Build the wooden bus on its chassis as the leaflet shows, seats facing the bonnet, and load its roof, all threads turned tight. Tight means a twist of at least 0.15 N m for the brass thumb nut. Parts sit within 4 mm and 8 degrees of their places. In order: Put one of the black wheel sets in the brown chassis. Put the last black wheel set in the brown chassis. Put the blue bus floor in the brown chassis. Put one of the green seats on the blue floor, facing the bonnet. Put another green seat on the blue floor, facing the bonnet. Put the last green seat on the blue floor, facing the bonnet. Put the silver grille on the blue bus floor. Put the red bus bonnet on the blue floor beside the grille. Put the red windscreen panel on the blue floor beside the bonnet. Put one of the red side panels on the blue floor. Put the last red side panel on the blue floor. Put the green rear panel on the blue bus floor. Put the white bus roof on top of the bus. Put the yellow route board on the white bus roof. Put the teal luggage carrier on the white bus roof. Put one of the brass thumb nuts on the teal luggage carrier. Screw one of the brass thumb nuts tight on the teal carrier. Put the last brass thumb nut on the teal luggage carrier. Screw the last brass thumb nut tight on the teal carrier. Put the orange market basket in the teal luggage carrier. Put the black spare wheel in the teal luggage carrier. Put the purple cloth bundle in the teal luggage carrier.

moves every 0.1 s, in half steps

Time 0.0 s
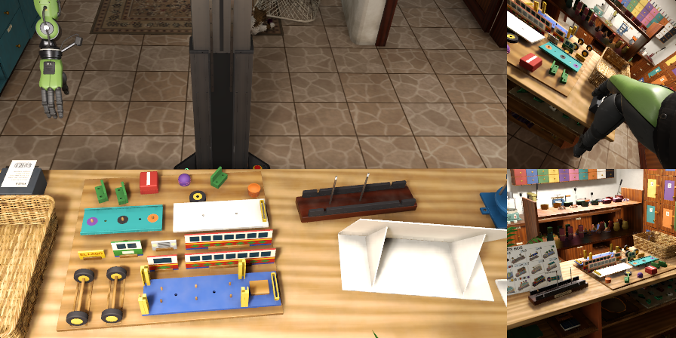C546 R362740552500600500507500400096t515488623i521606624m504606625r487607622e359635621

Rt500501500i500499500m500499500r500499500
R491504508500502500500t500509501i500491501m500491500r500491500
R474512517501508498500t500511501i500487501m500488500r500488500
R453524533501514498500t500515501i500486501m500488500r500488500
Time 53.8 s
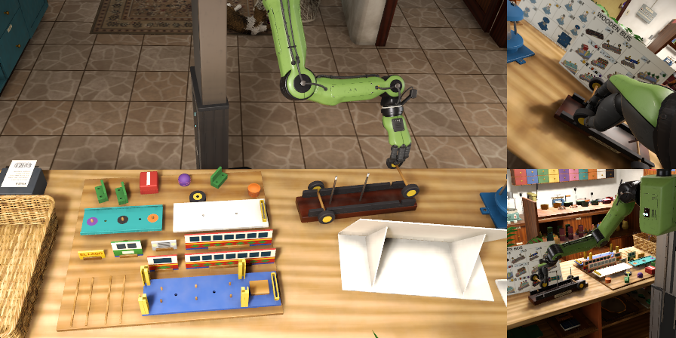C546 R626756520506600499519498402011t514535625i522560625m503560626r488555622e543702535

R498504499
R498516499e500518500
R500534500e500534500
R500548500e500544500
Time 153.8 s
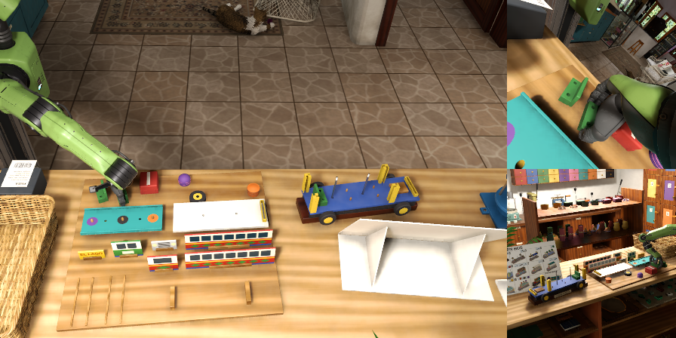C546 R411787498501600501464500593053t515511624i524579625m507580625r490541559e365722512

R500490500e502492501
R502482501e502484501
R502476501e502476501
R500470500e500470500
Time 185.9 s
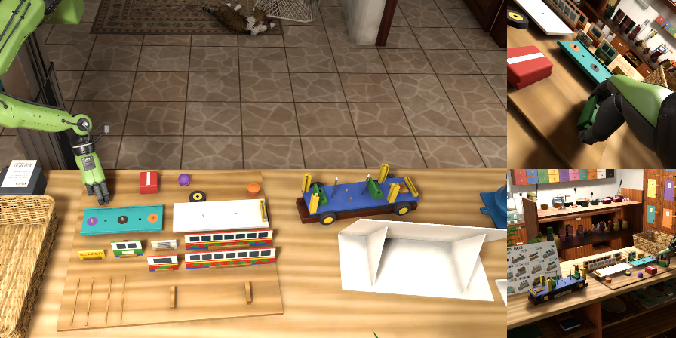C546 R396786500500600500540500408061t515509624i524585626m507584625r490540566e331694499

Rt500504500i500495500m500495500
Rt500504500i500495500m500495500
Rt500499500i500495500m499500500
Rt500505500i499499500m499498500
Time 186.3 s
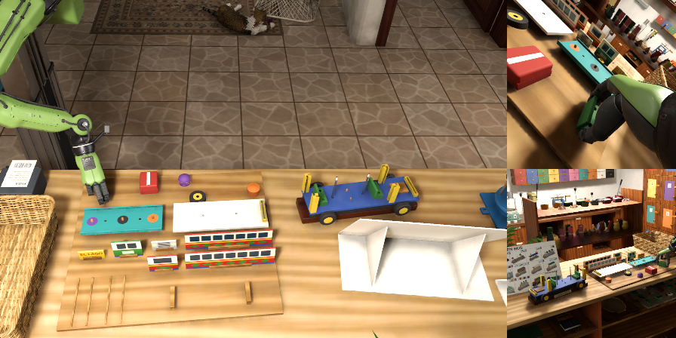C546 R396786500500600500540500408056t515510624i524580626m506581625r490540566e331693499

Rt500511499i499497499m500496499r500500497
Rt501517498i499495499m500493498
Ri500494499r500500497
Rt501515498i500492499m500491498r500500497
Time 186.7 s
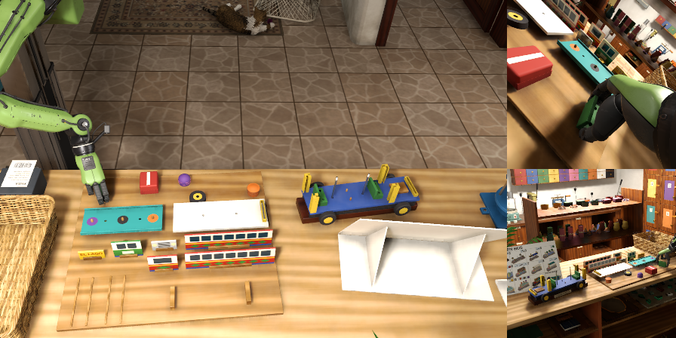C546 R396786500500600500540500408053t515513624i524581625m506581625r490540563e331693499

hold
Rr500500497
Rr500501497
R500490500
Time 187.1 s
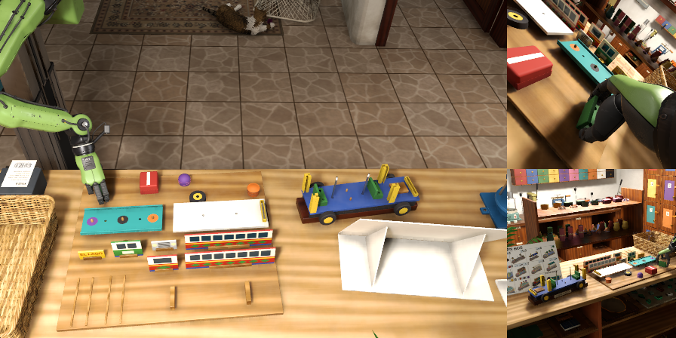C546 R396786500500600500539500408053t515512624i524580625m507580625r490541559e331694499

R500476500496500499500i499493500m499492499r500501497
R500452500490500499500
R506436502487498499500
R530442518491486498500r500501499
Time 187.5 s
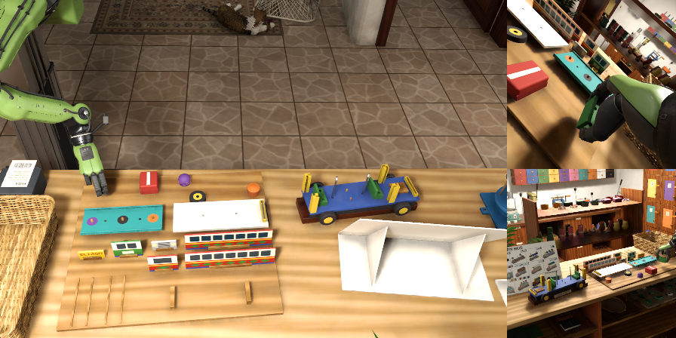C546 R397776500501600493541493409053t515512624i524580625m506580625r490541557e340683493

R555458532498472499500
R574474541503458500500
R583482541504448498500
R580486536504444498500
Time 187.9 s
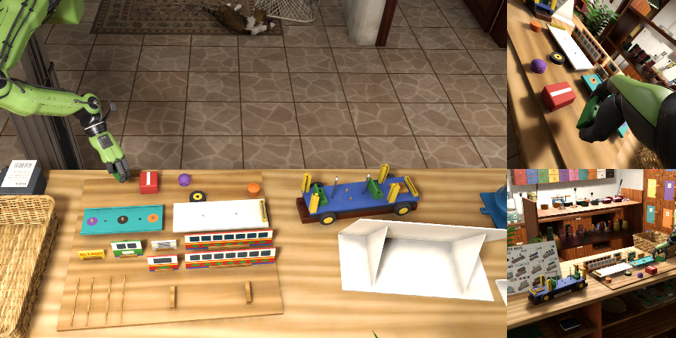C546 R412770509503600496567495426053t515512624i524580625m506580625r490542556e348679490

R574488531503442500500
R565494525502442501500
R557496520503442503500
R549496519502442504500
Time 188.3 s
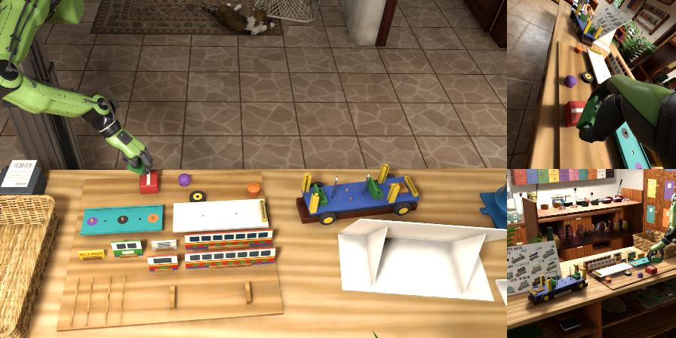C546 R424769513503600498590497456053t515512624i524580625m506580625r490542556e357673489

R548494518502442504500
R548490518502442501500
R545486518502442501500
R544480517500442500500
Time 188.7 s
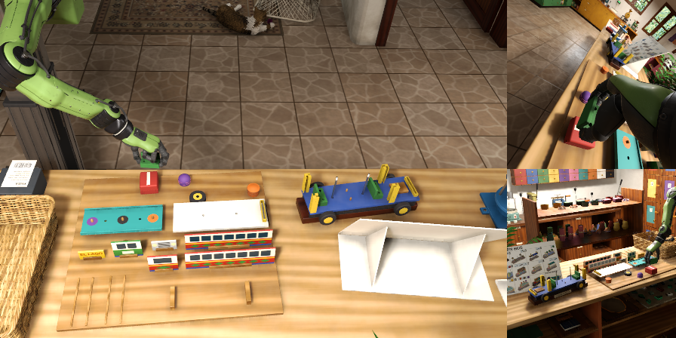C546 R435766518501600500600499503053t515512624i524580625m506580625r490542556e368664489

R542476516500442500500
R538472515503442500500
R535468515503444500500
R531464514500444500500
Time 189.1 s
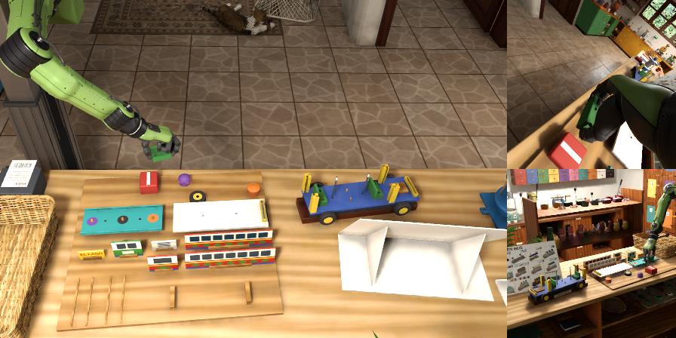C546 R443760521501600501590499544053t515512624i524580625m506580625r490542556e379656491

R529460512500442500500
R526454510500442500500
R523450510501442498500
R520448510500442500500
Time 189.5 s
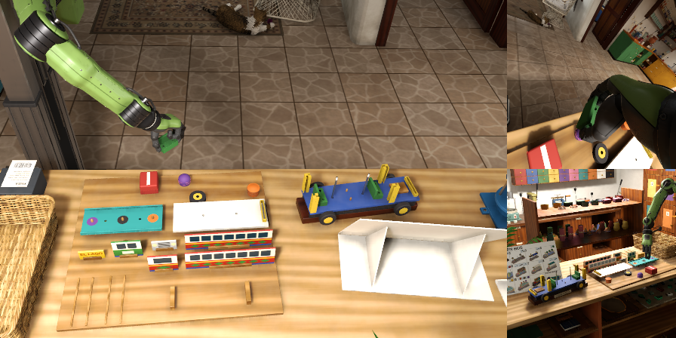C546 R448752523501600501567499574053t515512624i524580625m506580625r490542556e389647495

R516446509500444500500
R516442509500444500500
R515440508500442500500
R513438506499442502500t500515498r500501500
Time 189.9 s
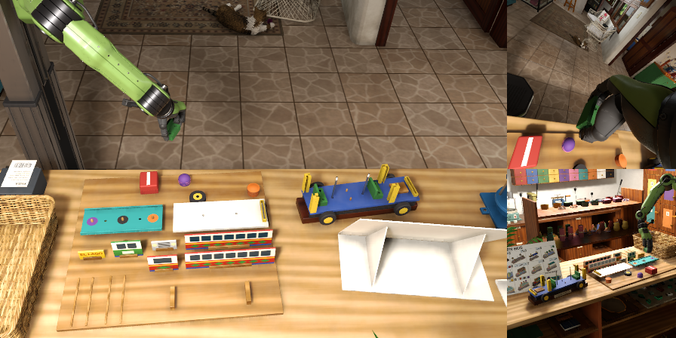C546 R452738524501600501525499597053t515512624i524580625m506580625r490542556e398639502

R513438506500442503500
R512436508502444501500
R512434508503444500500
R512434508504442501500
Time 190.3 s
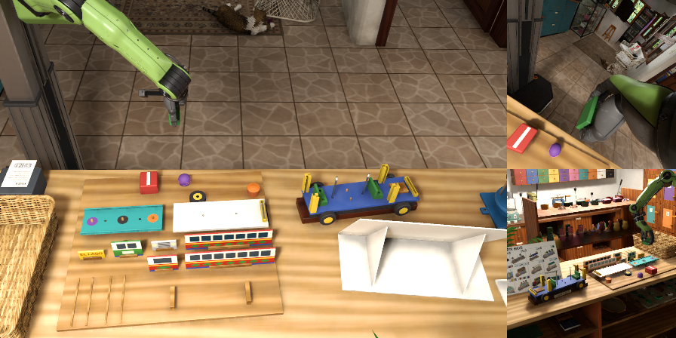C546 R455724526500600502484498599053t515512624i524580625m506580625r490543556e408632511

R509438508505446504500
R506458505505464504500
R503480503502482501500
R500492500
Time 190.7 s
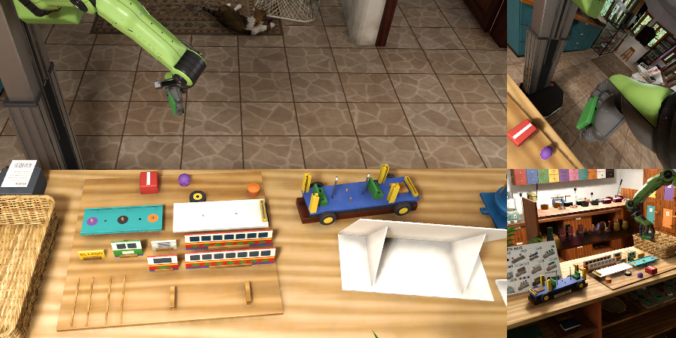C546 R456717527498600504462496592053t515512624i524580625m506580625r490543556e414629518

R497496500500498500500
hold
R502498501500498500500
R502496501
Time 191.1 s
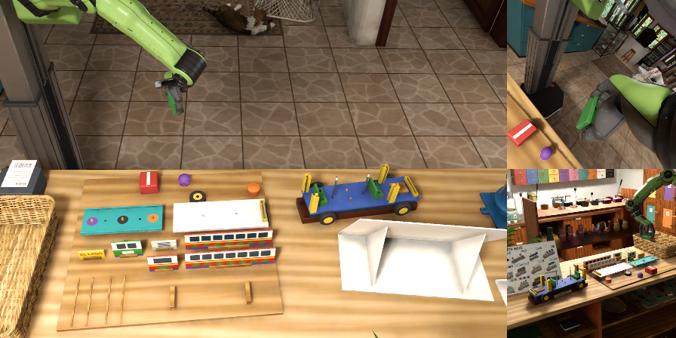C546 R456716527498600504460495592053t515512624i524580625m506580625r490543556e414629518

R502494501500496500500
R500490503502492501500
R500486503502488501500
hold
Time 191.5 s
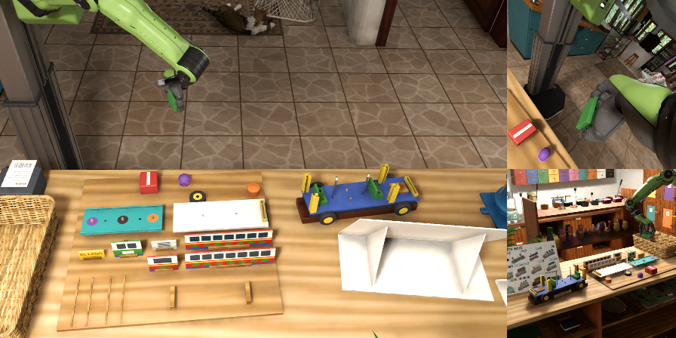C546 R456714527497600505455494589053t515512624i524580625m506580625r490543556e415628520

R500496503
hold
hold
hold
hold
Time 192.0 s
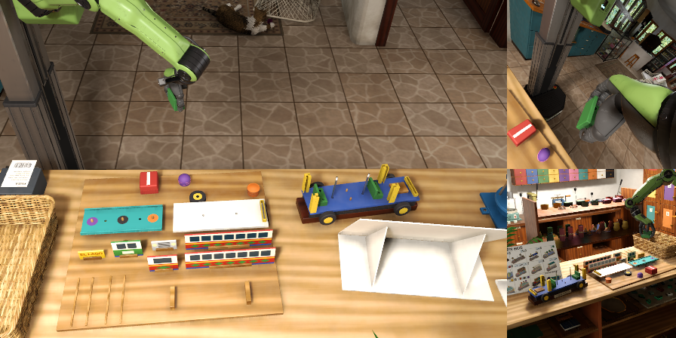C546 R456714527497600505455494589053t515512624i524580625m506580625r490543556e415628520

B501500500
B506500500
B513500500
B521500500
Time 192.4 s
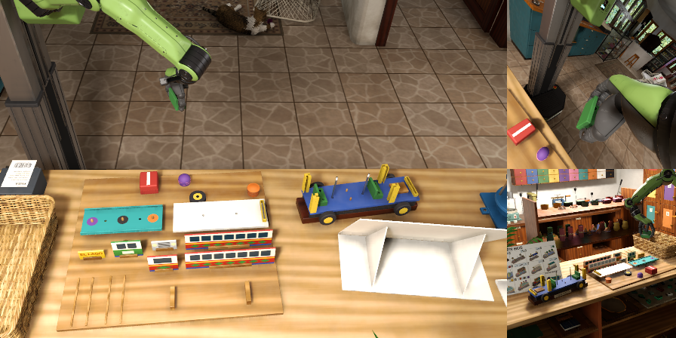C546 R457714528497600505455494589053t515512624i524580625m506580625r490543556e418628520

B528500500
B534500500
B540500500
B546500500
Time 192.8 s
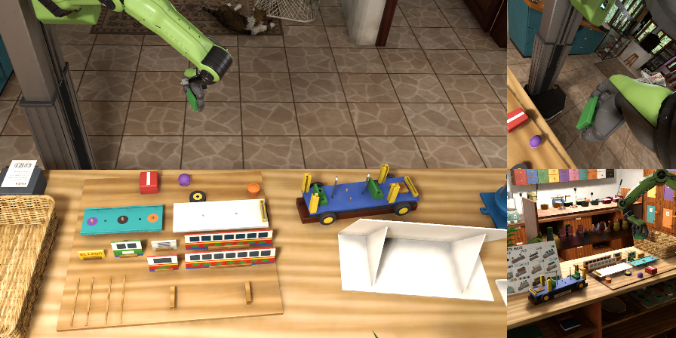C546 R472714528497600505455494589053t515512624i524580625m506580625r490543556e432628521

B552500500
B557500500
B561500500
B565500500
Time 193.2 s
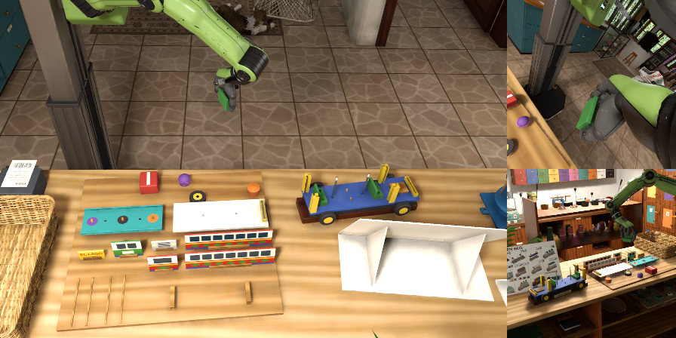C546 R496714530497600505455494589053t515512624i524580625m506580625r490543556e455628522

B568500500
B571500500
B573500500
B574500500
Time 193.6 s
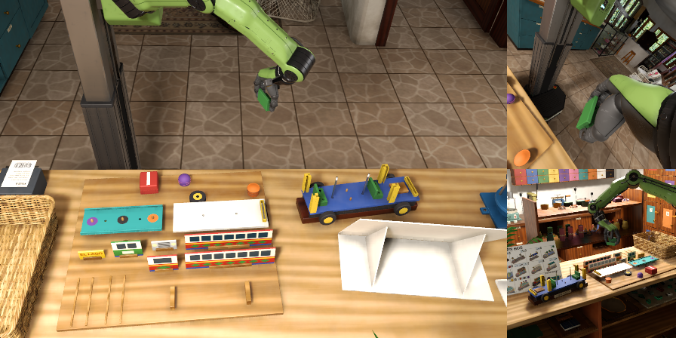C546 R525714531497600505455494589053t515512624i524580625m506580625r490543556e485628524

B574500500
B574500500
B574500500
B573500500
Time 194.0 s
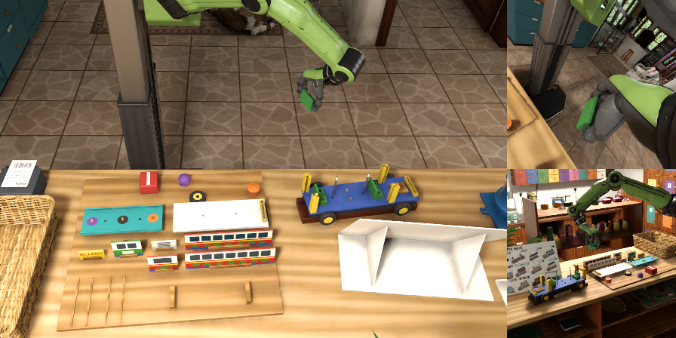C546 R553714533497600505455494589053t515512624i524580625m506580625r490543556e516628525

B570500500
B567500500
B563500500
B559500500
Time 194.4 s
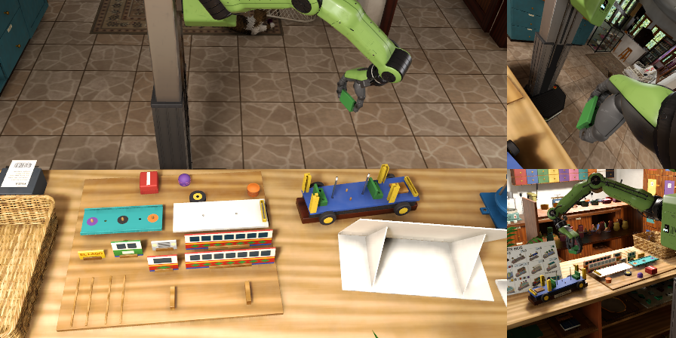C546 R586714534497600505455494589053t515512624i524580625m506580625r490543556e545628527

B554500500
B549500500
B544500500
B538500500
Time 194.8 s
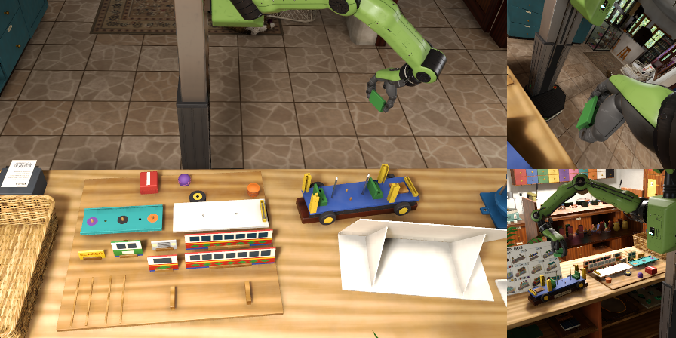C546 R607714536497600505455494589053t515512624i524580625m506580625r490543556e566628528

B531500500
B524500500
B517500500
B511500500
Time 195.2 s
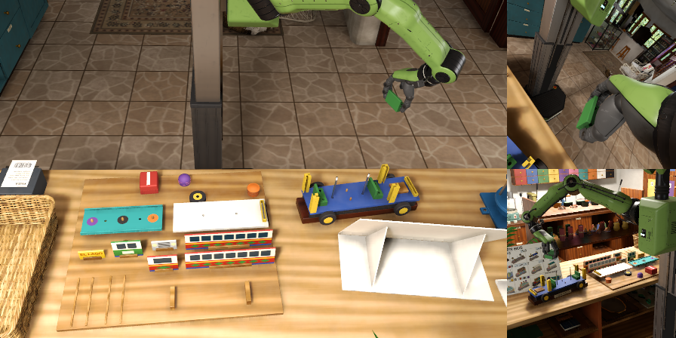C546 R618714536496600505455494589053t515512624i524580625m506580625r490543556e577628529

B504500498
B500500487
B499500470
R495498496 B500500452
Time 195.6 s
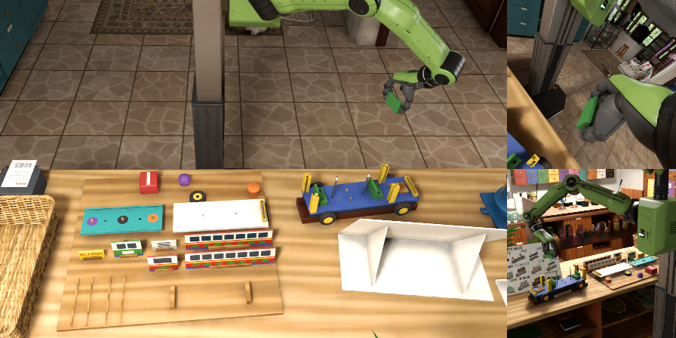C546 R616714532497600505458494591053t515512624i524580625m506580625r490543556e575628526

B500500440
B500500436
B500500440
R499498502500500500500 B500500450
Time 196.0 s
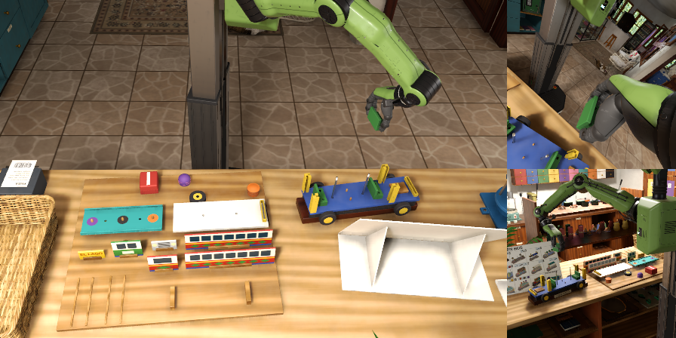C546 R597714512498600506475494597053t515512624i524580625m506580625r490543556e556628514

B500500465
R502500504 B500500483
R505500504
hold
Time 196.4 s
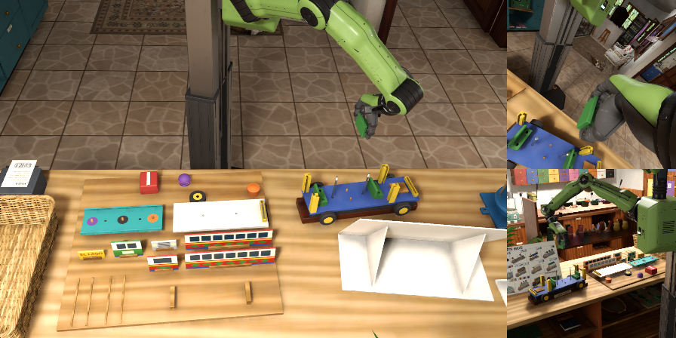C546 R590714506498600506481494598053t515512624i524580625m506580625r490543556e549628510

hold
hold
hold
hold
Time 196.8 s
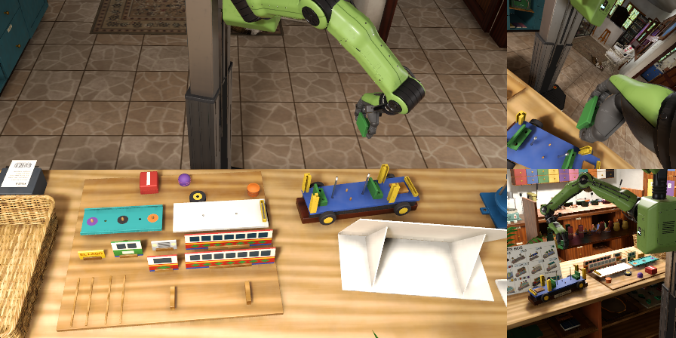C546 R590714506498600506481494598053t515512624i524580625m506580625r490543556e549628511

hold
R501512496498500499500
R499528489497500497500
R496546480494500498500
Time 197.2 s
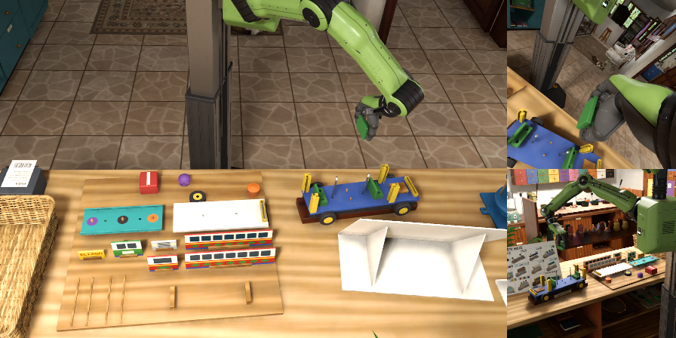C546 R590717505499600505481495598053t515512624i524580625m506580625r490543556e549630510

R496560475493498496500
R493566472491498495500
R493564472490498496500
R490550478491498498500
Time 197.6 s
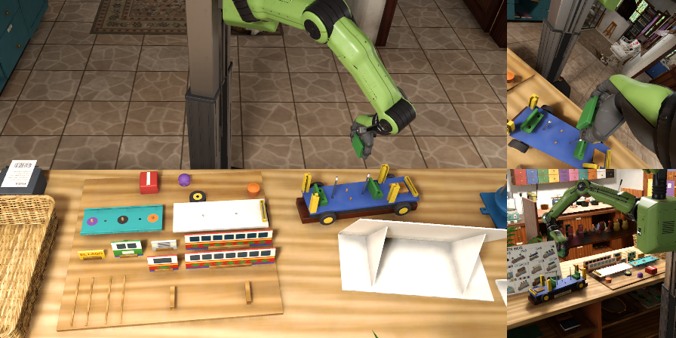C546 R589730499502600499480501598053t515512624i524580625m506580625r490543556e552637509

R492536485
R497518492
R501506498498500499500
R502500501
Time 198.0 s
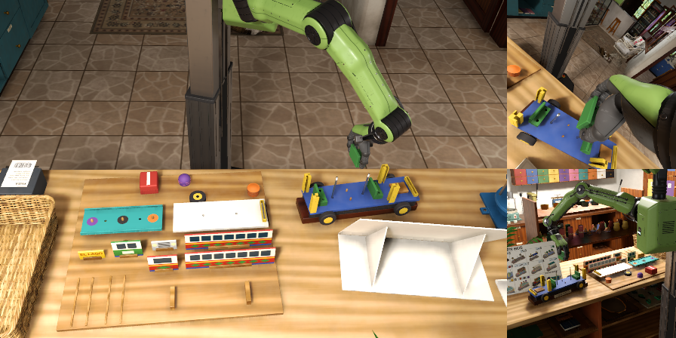C546 R588735497503600497479504598053t515512624i524580625m506580625r490543556e552640508

hold
hold
R500506500e502508501
R500520500e502520501
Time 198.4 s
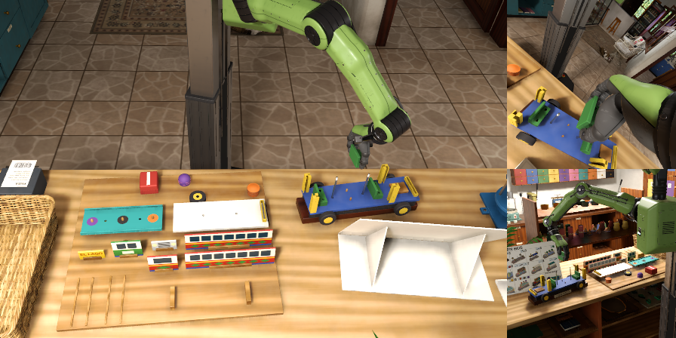C546 R588736497503600497479504598053t515512624i524580625m506580625r490543556e552640508

R500534500e502534501
R502546501e502542501
R502554501e504548501
R503556500e504550501
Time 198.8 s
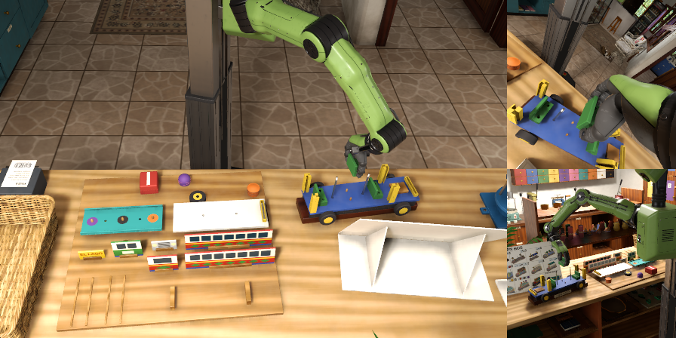C546 R588746497503600496479504598053t515512624i524580625m506580625r490543556e552649508

R501550498e502548501
R503546500e502546501
R502546501e502546501
R502546501e502546501
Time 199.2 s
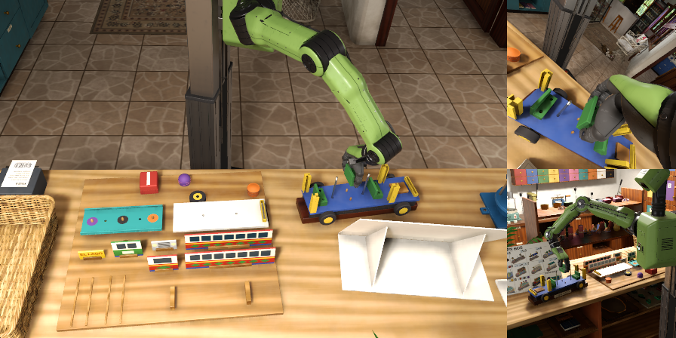C546 R588756497503600496479505598053t515512624i524580625m506580625r490543556e553659508

R501548498e502546501
R501546498e502546501
R502546501e500546500
R502538501e500542500
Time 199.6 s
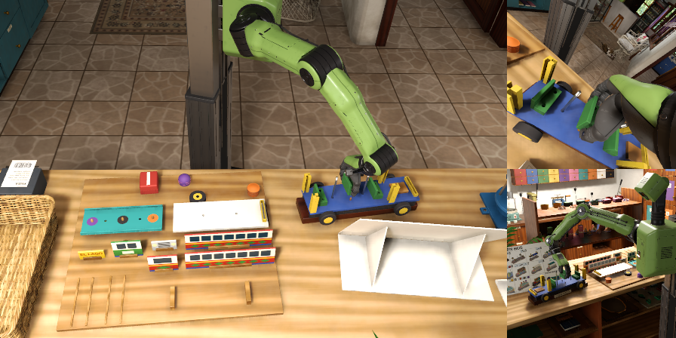C546 R588765497503600496479505598053t515512624i524580625m506580625r490543556e552669508

R503528500e500534500
hold
R500502500
hold
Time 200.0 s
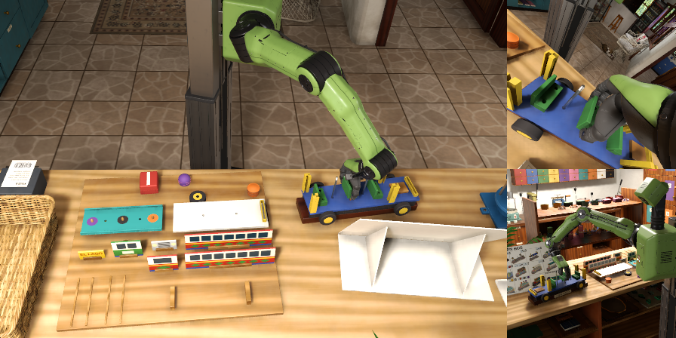C546 R588768497503600497479504598053t515512624i524580625m506580625r490543556e552674508

hold
hold
R500494500500500503500
R500486500502498504500
R499482502503498505500
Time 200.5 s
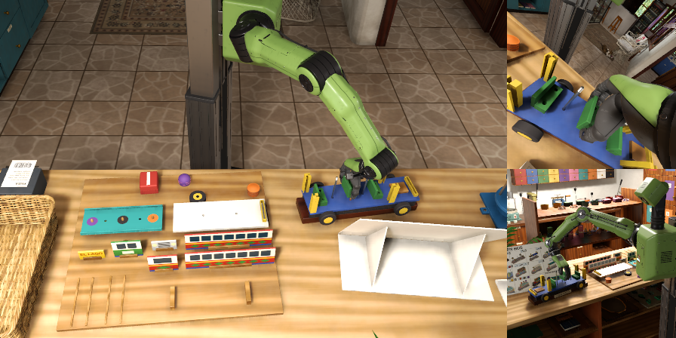C546 R588767497502600497479503598053t515512624i524580625m506580625r490543556e553674509

R499484502
R500490500502500501500
hold
hold
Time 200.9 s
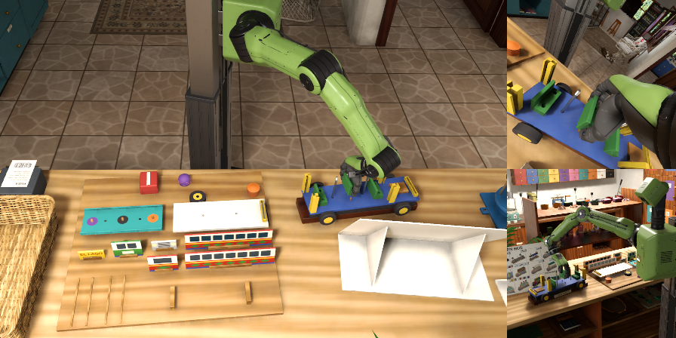C546 R588765497500600499478501598053t515512624i524580625m506580625r490543556e553673509

hold
R499504502
R499514502e502514501
R500524500e502524501
R502522501e502526501
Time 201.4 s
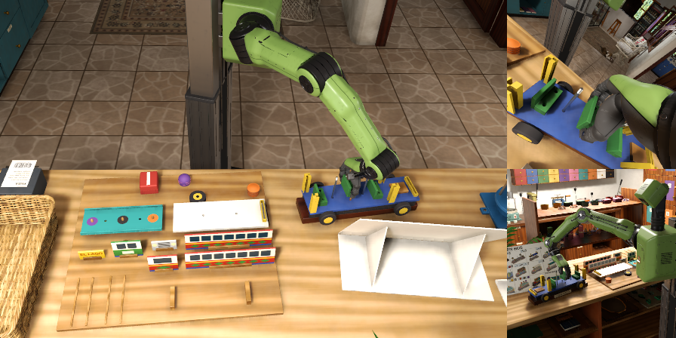C546 R587768497500600499478501598053t515512624i524580625m506580625r490543556e553676509

R502510501
hold
hold
hold
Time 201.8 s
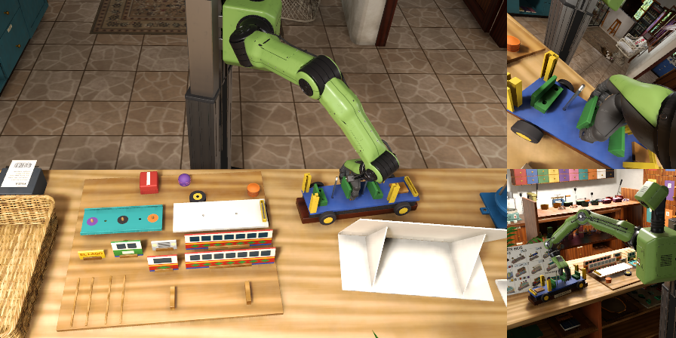C546 R588769497500600499478501598053t515512624i524580625m506580625r490543556e553677509

hold
hold
R500500500
R500502500
R500504500
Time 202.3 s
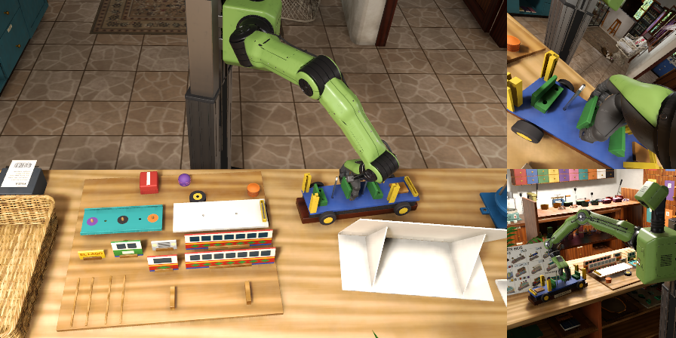C546 R588769497500600499478501598053t515512624i524580625m506580625r490543556e553677509

R500506500e502508501
R500508500e502512501
R500508500e502512501
R502508501e502510501
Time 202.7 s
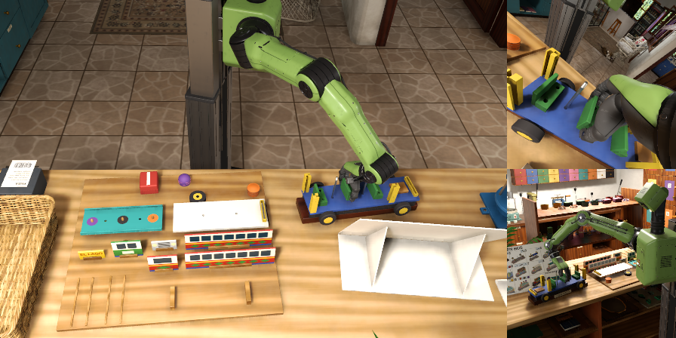C546 R588771497500600499478501598053t515512624i524580625m506580625r490543556e553679509

R502508501e502510501
R500508500e502510501
R500508500e502508501
R499508502e502508501
